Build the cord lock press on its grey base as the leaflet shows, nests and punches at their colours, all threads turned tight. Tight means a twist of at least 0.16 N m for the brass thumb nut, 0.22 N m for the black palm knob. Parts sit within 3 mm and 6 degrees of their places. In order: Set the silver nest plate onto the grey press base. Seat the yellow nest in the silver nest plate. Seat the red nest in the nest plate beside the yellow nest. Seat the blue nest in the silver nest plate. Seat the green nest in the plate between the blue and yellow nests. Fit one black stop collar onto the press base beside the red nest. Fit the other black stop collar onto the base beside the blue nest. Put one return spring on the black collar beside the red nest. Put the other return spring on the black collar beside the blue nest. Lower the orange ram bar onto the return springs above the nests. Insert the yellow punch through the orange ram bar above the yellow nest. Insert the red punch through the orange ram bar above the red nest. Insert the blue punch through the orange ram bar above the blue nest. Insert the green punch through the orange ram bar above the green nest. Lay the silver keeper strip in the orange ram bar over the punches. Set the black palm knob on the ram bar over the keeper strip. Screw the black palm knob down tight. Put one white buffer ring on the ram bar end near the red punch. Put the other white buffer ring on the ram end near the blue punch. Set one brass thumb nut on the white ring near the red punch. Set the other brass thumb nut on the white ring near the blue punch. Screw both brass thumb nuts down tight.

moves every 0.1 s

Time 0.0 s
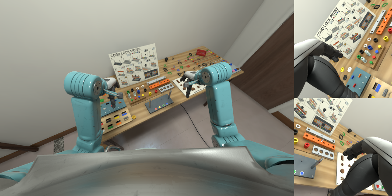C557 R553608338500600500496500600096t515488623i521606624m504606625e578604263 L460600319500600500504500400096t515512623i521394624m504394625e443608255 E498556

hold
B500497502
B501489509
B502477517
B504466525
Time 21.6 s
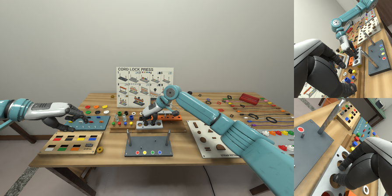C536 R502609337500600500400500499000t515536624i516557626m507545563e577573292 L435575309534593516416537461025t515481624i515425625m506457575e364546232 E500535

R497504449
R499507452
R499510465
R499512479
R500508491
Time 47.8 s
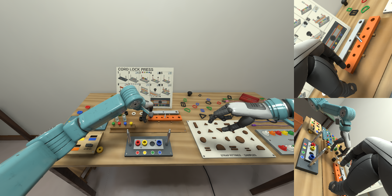C536 R567575310465593514415462536025t515519624i515575625m506544574e635546233 L498602347500600499453499412024t515480624i515426626m507456574e426574292 E500535

L459493539501506499500
L455494533501506500500
L451494527501506500500
L448495522500506500500
L446499519500506500500
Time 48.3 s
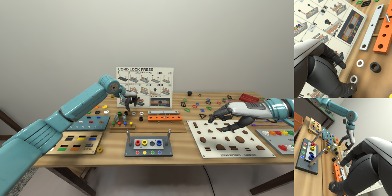C536 R567575310465593514415462536025t515519624i515575625m506544574e635546233 L474599364501600499444500417024t515480624i515426626m506457574e415569291 E500535

L448505517501507500500
L455520514501506500500
L464532511500504501500
L478534507
L491528503
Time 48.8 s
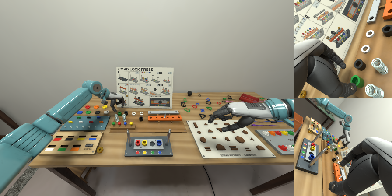C536 R567575310465593514415462536025t515519624i515575625m506544574e635546233 L453609370500600499437500423024t515480624i515426626m506457574e410571288 E500535

L499516500
hold
hold
L500500500
L500501500t500498500i500503500
L500504500t500495500i500505500
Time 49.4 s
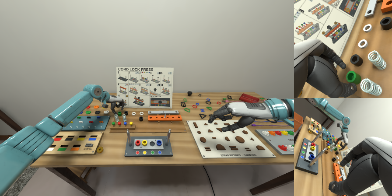C536 R567575310465593514415462536025t515519624i515575625m506544574e635546233 L452614370500600500437500422023t515480624i515427626m506457574e410573287 E500535

L501508499i500505500
L501509499t500496500i500505500
L500508500t500497500i500505500
L500505501t500497500i500506500
Lt500497500i500506500
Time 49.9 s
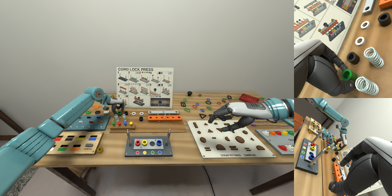C536 R567575310465593514415462536025t515519624i515575625m506544574e635546233 L452617370500600499437499422014t515474624i516435626m506457574e411574287 E500535

L500500500t500496500i500506500
Lt500499500i500502499
Lt500494499i501507498m500500499
Lt501488497i502512496m500500497
Lt501484496i502515495
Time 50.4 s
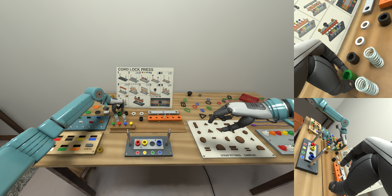C536 R567575310465593514415462536025t515519624i515575625m506544574e635546233 L452617370500600499437500422011t515473624i516438625m506456573e411574287 E500535

Lm500500497
Lt501484496i502516495m500500497
Lt501484495m500500497
L500498500m500500497
L500490500
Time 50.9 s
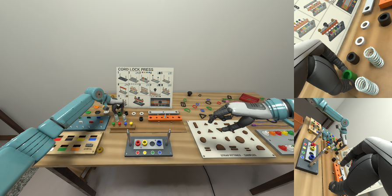C536 R567575310465593514415462536025t515519624i515575625m506544574e635546233 L452617370500600499437500422010t515472624i515439626m507456569e411574287 E500535

L501479499m500500497
L508466495500498499500e492487502
L518459489500497499500m500500497
L530467481500497500500
L539481474500496500500m500499497
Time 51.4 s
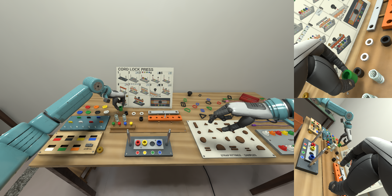C536 R567575310465593514415462536025t515519624i515575625m506544574e635546233 L460601366500600500440500420010t515472624i515438626m507456565e408569288 E500535

L544495470
L545502469500497500500
L544505467499497500500
L542507463499497500500
L539507461500497500500
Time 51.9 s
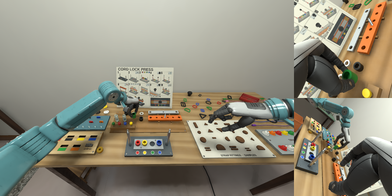C536 R567575310465593514415462536025t515519624i515575625m506544574e635546233 L482601349500600500444500417010t515472624i515438626m507455563e413574288 E500535

L536507458
L533506457499498499500
L531507455499497500500e514510499
L529509454500497500500
L527511456500498500500
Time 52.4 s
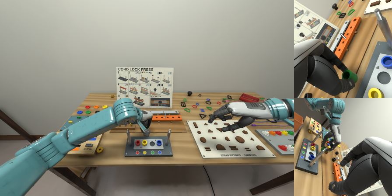C536 R567575310465593514415462536025t515519624i515575625m506544574e635546233 L500605325500600500449500414010t515472624i515438626m507455563e420581287 E500535

L520514468499498500500
L512514481499498500500
L505509491
L502504497
L500501500500500500500
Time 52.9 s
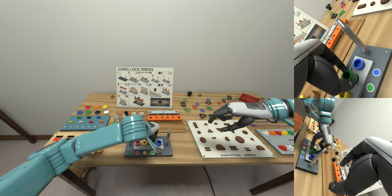C536 R567575310465593514415462536025t515519624i515575625m506544574e635546233 L506611315501600500451500413010t515472624i515438626m507455563e425586285 E500535

hold
hold
L500499501
L500500502
L501501502
L500502501
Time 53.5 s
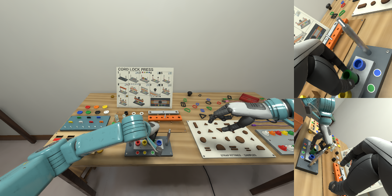C536 R567575310465593514415462536025t515519624i515575625m506544574e635546233 L506611316500600500451500413010t515472624i515438626m507455563e425586285 E500535

L500503500
L500504500
L500505500
L500505500
L500505500
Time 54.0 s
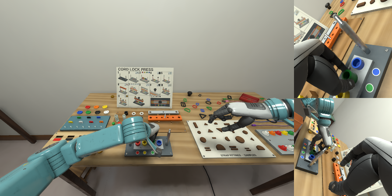C536 R567575310465593514415462536025t515519624i515575625m506544574e635546233 L506613316501600500451500413010t515472624i515438626m507455563e425587284 E500535

L500505500
L500505500
L500505500
hold
hold
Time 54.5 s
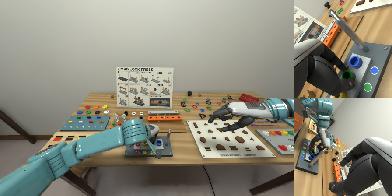C536 R567575310465593514415462536025t515519624i515575625m506544574e635546233 L506615316501600500451500413010t515472624i515439626m507455563e424588283 E500535

L500502499499500500500t501488497i502512496
L499502499t500496499i500504499
L499502498t500501500i500499500
L499501498t500501500i500499500
Lt500502500i500498500
L500498500t500502500i500498500
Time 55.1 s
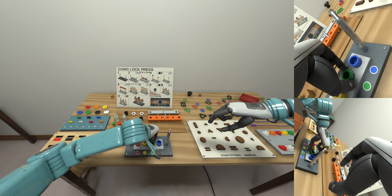C536 R567575310465593514415462536025t515519624i515575625m506544574e635546233 L506615316501600499451500413014t515474624i515436626m507455563e424588283 E500535

L499489500500500499500t500506500i500493500m500500502
L499480502499500498500t500508500i500488499
L494476513497500494500t500506500i500491499m500502507
L489478526494500490500t500502500i500496500m500502508
L483490541494500489500m499501507
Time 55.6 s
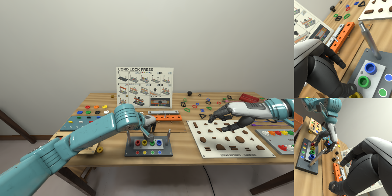C536 R567575310465593514415462536025t515519624i515575625m506544574e635546233 L503605323511599493451500413025t515481624i515425625m507457571e421585285 E500535

L481503550495500490500m499499505e485493499
L479512553495500491500
L479515553496499491500
L479518552496499491500
L481518549496500491500
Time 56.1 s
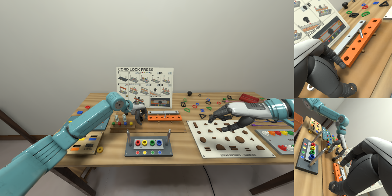C536 R567575310465593514415462536025t515519624i515575625m506544574e635546233 L493612350528595484451500413025t515481624i515425626m506456574e418582285 E500535

L485514540497500493500
L490510528498500495500
L495505514
L498502504
hold
hold
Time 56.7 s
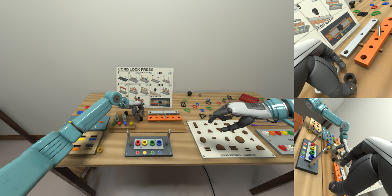C536 R567575310465593514415462536025t515519624i515575625m506544574e635546233 L489615360533592482451500413025t515481624i515425626m506456574e423580288 E500535

L500505499t500498500i500503500
L500509499t500495500i500506500
L500510500
L501509500t500496500i500506500
Lt500497500i500506500
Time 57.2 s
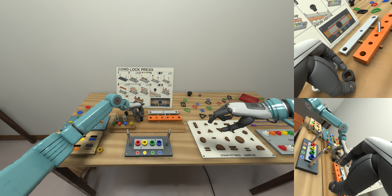C536 R567575310465593514415462536025t515519624i515575625m506544574e635546233 L489619360533593482451500413017t515476624i515431626m506456574e423582287 E500535

Lt500497500i500506500
Lt500496500i500506500
L500500500t500496500i500506500
Lt500498500i500504499
Lt501492498i501509497m500500498
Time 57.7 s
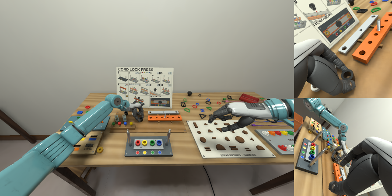C536 R567575310465593514415462536025t515519624i515575625m506544574e635546233 L489619360533593482451500413012t515474625i515437626m506456574e423582287 E500535

Lt501486496i502514495m500500497
Lt501484496i502515495
Lt501483496i503516495m500500497
Lm500500497
L500498500m500500497
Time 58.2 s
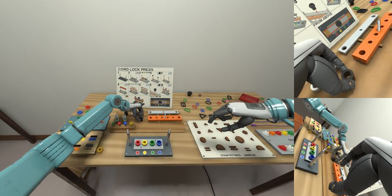C536 R567575310465593514415462536025t515519624i515575625m506544574e635546233 L489620360533593482451500413010t515473624i516439626m506456570e423582287 E500535

L500491499t501484495m500500497
L499481496500501501500
L496471485500503501500m500500497
L492464473499504500500
L490462464499504499500m500500497
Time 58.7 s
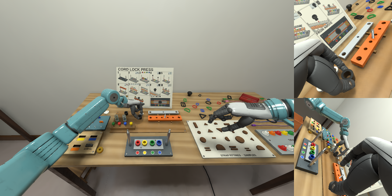C536 R567575310465593514415462536025t515519624i515575625m506544574e635546233 L488608354532593481448500414010t515472624i516438626m506456566e417580286 E500535

L490462460500503500500e469494491
L490464458500503500500m500499497e470492491
L490464458499504500500
L489465458499504500500
L489467457499504500500
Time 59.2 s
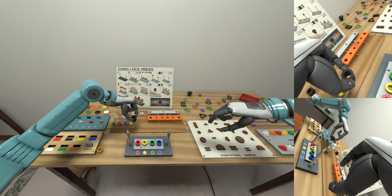C536 R567575310465593514415462536025t515519624i515575625m506544574e635546233 L483590334531593480444501417011t515472624i516438626m506455562e402576281 E500535

L489474458499505499500
L490484462499505499500
L494500474499505500500
L497511487499504500500
L499510496
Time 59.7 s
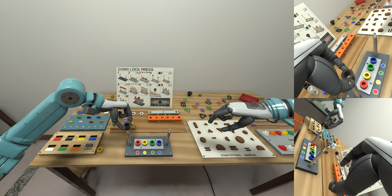C536 R567575310465593514415462536025t515519624i515575625m506544574e635546233 L478583316530593477438501422011t515472624i516438626m506455562e394575276 E500535

L500504499499501500500
hold
hold
L501502501499500500500
L501504502
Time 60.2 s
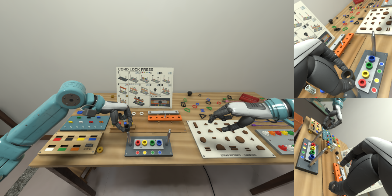C536 R567575310465593514415462536025t515519624i515575625m506544574e635546233 L478585316529592475437500423011t515472624i516438626m506455562e395576275 E500535

L501508501
L500511500
L500515500
L500518500
L500524500
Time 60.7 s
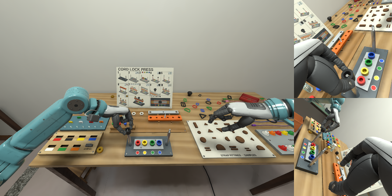C536 R567575310465593514415462536025t515519624i515575625m506544574e635546233 L478591316529592475437499423011t515472624i516438626m506455562e394579273 E500535

L500529500
L500534500
L500536500
L500537500
L500535500
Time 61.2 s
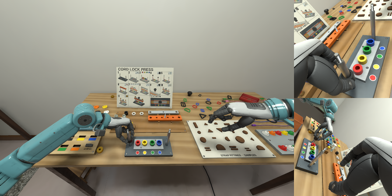C536 R567575310465593514415462536025t515519624i515575625m506544574e635546233 L478609316529592475437499423011t515472624i516438626m506455562e394586267 E500535

L500527500
L500517500
L500508500
hold
L500501500
hold
Lt501488497i501512496
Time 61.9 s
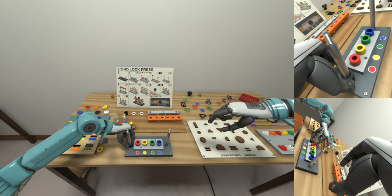C536 R567575310465593514415462536025t515519624i515575625m506544574e635546233 L478617316530592475437499423011t515473624i516438626m506455562e394589264 E500535

Lt500496499i500504499
L499501499t500501500i500499500
Lt500501500i500499500
L499501499t500502500i500498500
L500499499t500502500i500498500
L499497500t500505500i500493500m500500502
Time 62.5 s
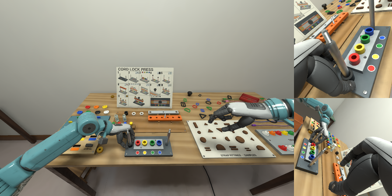C536 R567575310465593514415462536025t515519624i515575625m506544574e635546233 L478617316529592475437499423016t515475624i516435626m506455562e394589264 E500535

L497490502t500508500i500488499m500503504
L494482506500499500500t500505500i500489499m500501506
L487478517500497500500t500502500i499495499m500500506
L481478528500494500500i499500500m500500506
L476482538500493500500m500500505
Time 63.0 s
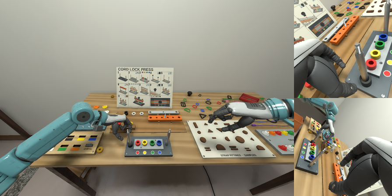C536 R567575310465593514415462536025t515519624i515575625m506544574e635546233 L471608324531592477441499419025t515481624i515425625m506456571e393585267 E500535

L475486544500494500500m500500504
L477489548500494500500
L481490550500493500500
L487490551501493500500m500500501
L493491552501493501500
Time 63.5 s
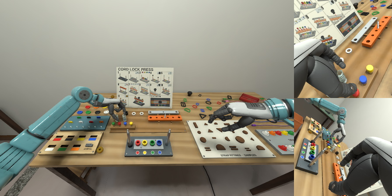C536 R567575310465593514415462536025t515519624i515575625m506544574e635546233 L462602351534592480451499413025t515481624i515425625m506456574e399578277 E500535

L498495553501492501500
L502502552501492501500
L503519542501491500500
L503533530501491500500
L501536516501493501500
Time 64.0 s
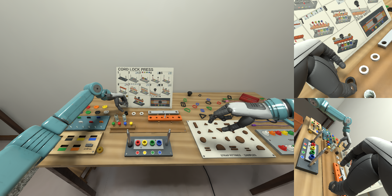C536 R567575310465593514415462536025t515519624i515575625m506544574e635546233 L462609372536592485464499407025t515481624i515425625m506456574e414573289 E500535

L501528507501495501500
L500516502
hold
hold
hold
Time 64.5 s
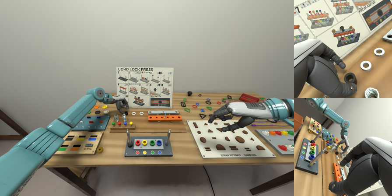C536 R567575310465593514415462536025t515519624i515575625m506544574e635546233 L462615373536592487467500406025t515481624i515425625m506456574e416576288 E500535

L501505499t500495500i500505500
L501509498501500501500
L501510498i500505500
L500508500t500496500i500505500
L500506500i500505500
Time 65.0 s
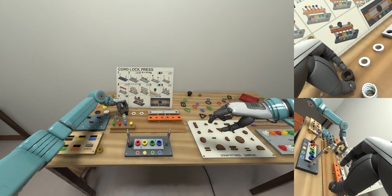C536 R567575310465593514415462536025t515519624i515575625m506544574e635546233 L462619373535593488467500406017t515476624i515431625m506456574e417578287 E500535

Lt500496500i500505500
L500500500t500496500i500505500
Lt500496500i500505500
Lt500501500i500501500
Lt500495498i501506498m500500499
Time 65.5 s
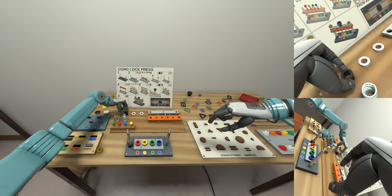C536 R567575310465593514415462536025t515519624i515575625m506544574e635546233 L462619373535593488467500406012t515473625i515436626m506456574e417578287 E500535

Lt501489497i502511497m500500497
Lt501484495i502514495
Lt501485496m500500497
Lt501485496i502514495m500500497
L500498500m500500497
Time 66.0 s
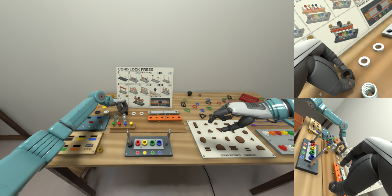C536 R567575310465593514415462536025t515519624i515575625m506544574e635546233 L463619373535593488467500406009t515471624i515438625m506456570e417578287 E500535

L500491500m500500497
L502481499m500500497e493492501
L512471493
L523465486m500500497
L532468480
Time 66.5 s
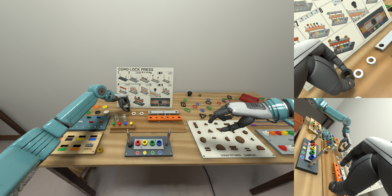C536 R567575310465593514415462536025t515519624i515575625m506544574e635546233 L469606369535593488467500406009t515471624i516438625m506456566e414575288 E500535

L539474477m500500497
L542480474
L543483473
L541484472
L540484470
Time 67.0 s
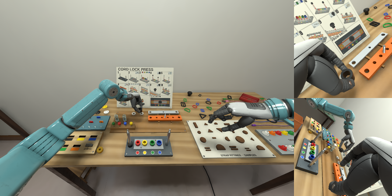C536 R567575310465593514415462536025t515519624i515575625m506544574e635546233 L491596355535593488467500405009t515471624i516438625m506456563e417576288 E500535

L539484467
L537484466499500499500e511498504
L535484464
L532484462
L531484460
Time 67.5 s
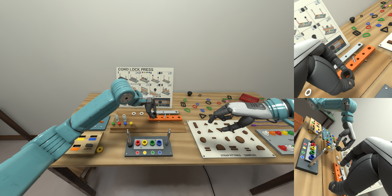C536 R567575310465593514415462536025t515519624i515575625m506544574e635546233 L510588336536593488468500405009t515471624i516438625m506456563e424576290 E500535

L530485460
L529488460
L528491461
L521498471
L512505483
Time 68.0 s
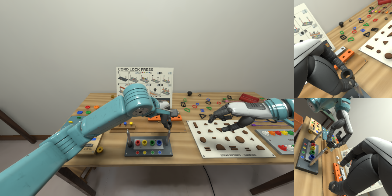C536 R567575310465593514415462536025t515519624i515575625m506544574e635546233 L522583318536593488467500405009t515471624i516438625m506456563e434576292 E500535

L505506493
hold
hold
hold
L500501500
L500504501499500501500
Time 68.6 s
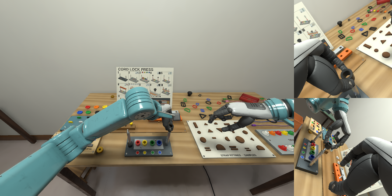C536 R567575310465593514415462536025t515519624i515575625m506544574e635546233 L524585316536593487467500405009t515471624i516438625m506456563e435577291 E500535

L500508501
L500511500
L500515500
L500519500
L500524500
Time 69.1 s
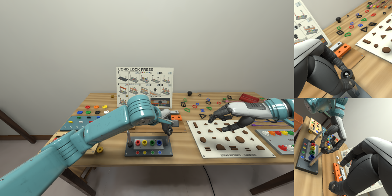C536 R567575310465593514415462536025t515519624i515575625m506544574e635546233 L524593316535593487467499406009t515471624i516438625m506456563e434581290 E500535

L500529500
L500534500
L500536500e492514489
L500536500e492513490
L500534500t502484496i502513496m500499499
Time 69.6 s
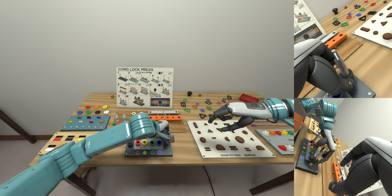C536 R567575310465593514415462536025t515519624i515575625m506544574e635546233 L524611316535593487467499406009t515471624i516438625m506456563e431588284 E500535

L500527500
L500518500
L500509500
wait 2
L500501500t501492498i501507498
Lt499500500i500501500
Lt500501500i500499500
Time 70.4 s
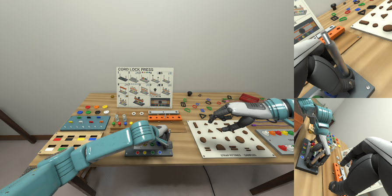C536 R567575310465593514415462536025t515519624i515575625m506544574e635546233 L524617316535593487467499405011t516472624i515436625m506455562e430592281 E500535

L500501499t500501500i500498500
L500500499t500502500i500498500
L499497500t500503500i500498500
L497490501t500505500i500495500m500501504
L493482503i500495500m500502507
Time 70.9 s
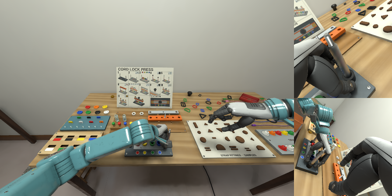C536 R567575310465593514415462536025t515519624i515575625m506544574e635546233 L523615316535593487467499405017t515476624i515432625m506456565e430592282 E500535

L486472507m500502508
L479465511m500500506
L470467517m500499505
L464476522m500500502e472482504
L460488527m500500502
